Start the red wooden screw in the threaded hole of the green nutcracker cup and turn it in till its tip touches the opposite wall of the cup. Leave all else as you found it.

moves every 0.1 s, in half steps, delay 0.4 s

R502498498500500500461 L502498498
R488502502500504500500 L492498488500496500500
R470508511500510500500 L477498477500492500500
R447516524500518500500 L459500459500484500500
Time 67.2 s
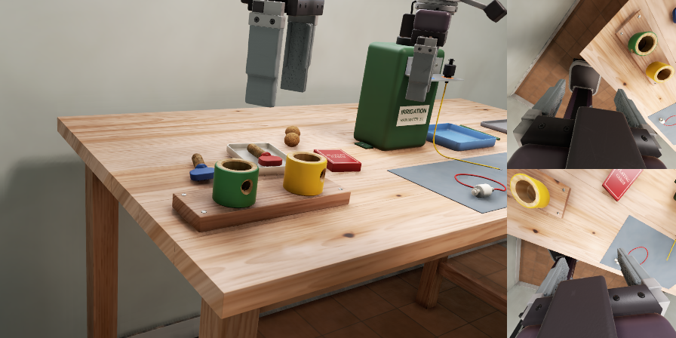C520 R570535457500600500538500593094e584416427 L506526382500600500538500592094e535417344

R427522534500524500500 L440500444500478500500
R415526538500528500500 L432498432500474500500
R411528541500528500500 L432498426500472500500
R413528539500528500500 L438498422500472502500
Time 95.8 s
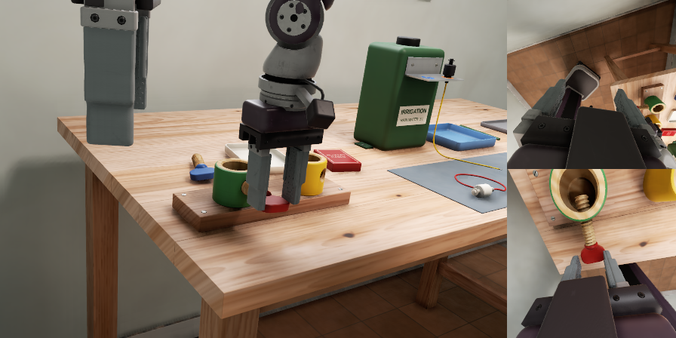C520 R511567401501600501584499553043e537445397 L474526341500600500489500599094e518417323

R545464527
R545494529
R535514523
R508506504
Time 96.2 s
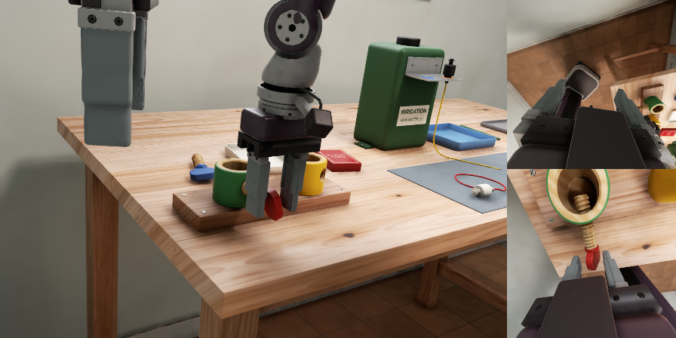C520 R511566402500600500584500554042e538444398 L474526341500600500489500599094e518417322

R480486487
R459480473 L502498498
R457494471
R467528479
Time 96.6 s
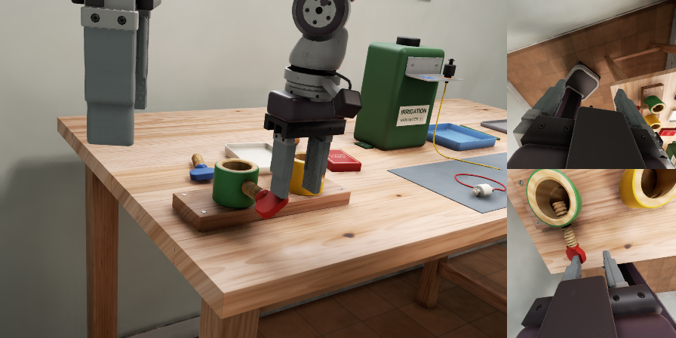C520 R519563407499600500584501554043e541440402 L474526341500600500489500599094e518417322

R480554489
R492550496
R496528498
R508486504 L502498500
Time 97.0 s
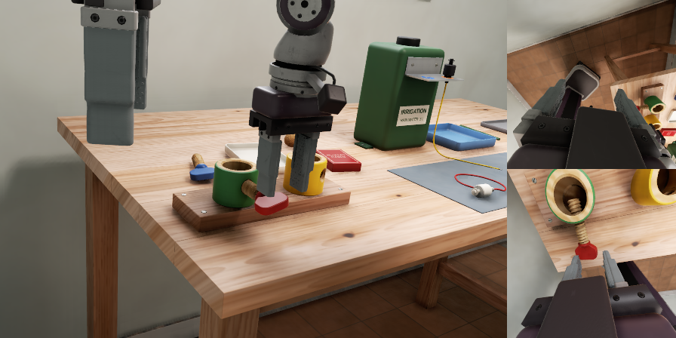C520 R512562403500600500585500553042e539440398 L474526341500600500489500599094e518417322

R520452509
R535448519
R545464527
R543494527
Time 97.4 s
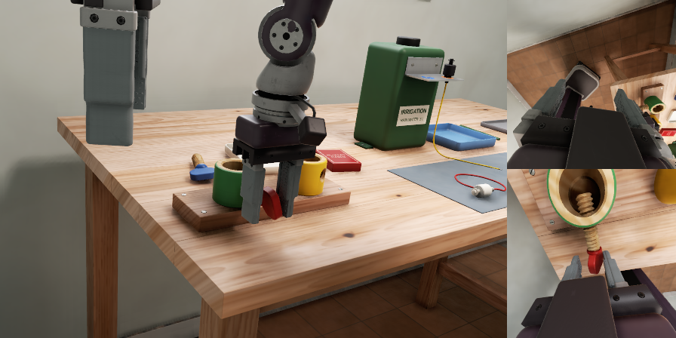C520 R509571402501600500584499553042e536448397 L474526341500600500489500599094e518417322

R535514521
R508506504
R482486487
R459480475
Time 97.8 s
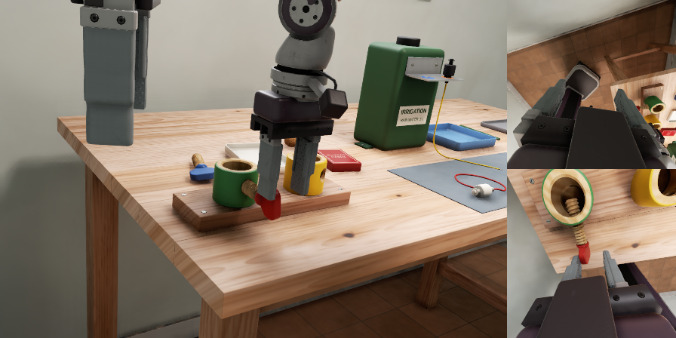C520 R515562405499600500584500554043e540439400 L474525341500600500489500599094e518417322

R455488471
R471496481
R490498492
hold
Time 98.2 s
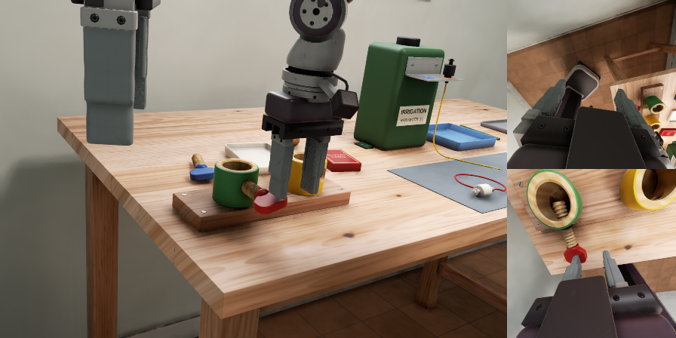C520 R517563407500600500584500553042e541439401 L474526342500600500489500599094e518417322

hold
hold
hold
hold
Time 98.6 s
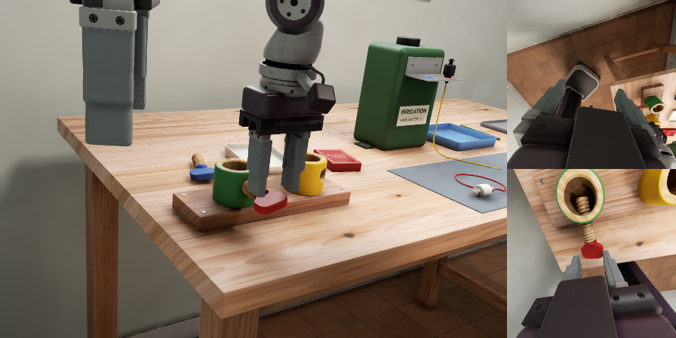C520 R510561403500600500585500553042e539440398 L474526341500600500489500599094e518417323

R496530498
R494556496
R496554496
R498528498
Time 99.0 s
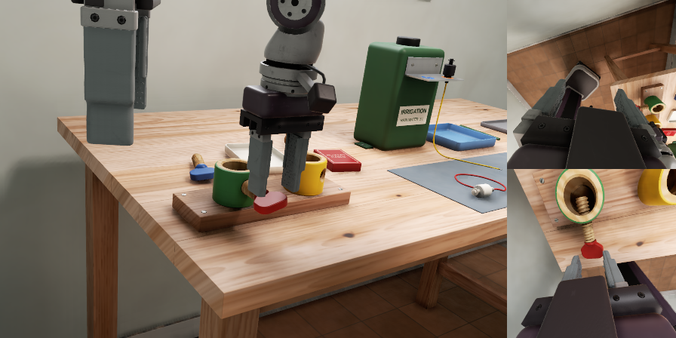C520 R511561403500600500584500554042e539440398 L474526341500600500489500599094e518417322

R506486502
R518452509
R533448519
R545464527
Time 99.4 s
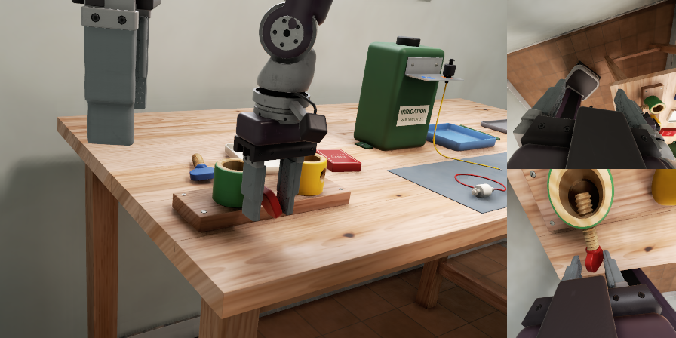C520 R509570402500600500584499554042e536447398 L474526342500600500489500599094e518417323

R543494527
R535514523
R508506504
R480486487
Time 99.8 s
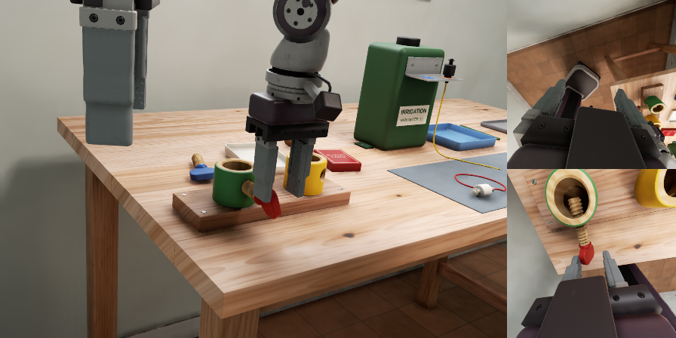C520 R513563405499600500584500554043e539441399 L474526341500600500489500599094e518417322

R459480473
R455494471
R467528479
R482554489
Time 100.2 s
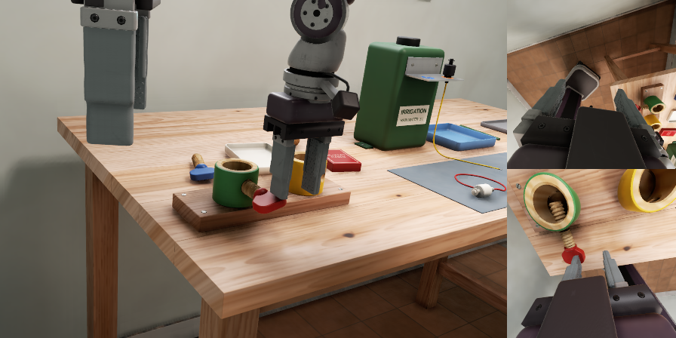C520 R517563408500600500584500554042e541440402 L474526342500600500489500599094e518417322

R494550494
R496528498
R506486504
R518452509
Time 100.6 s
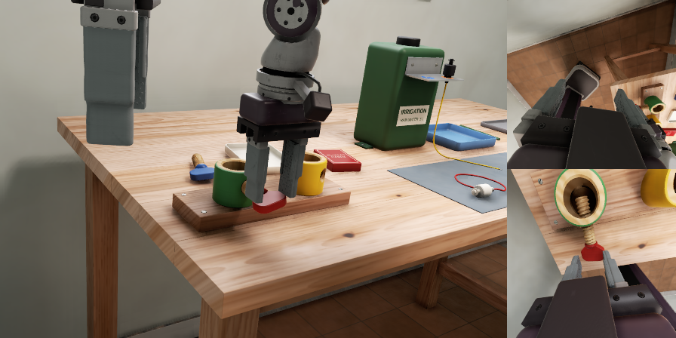C520 R510565403501600500585499553043e538442398 L474525341500600500489500599094e518417323

R535448519
R547466527
R545494529
R535514523
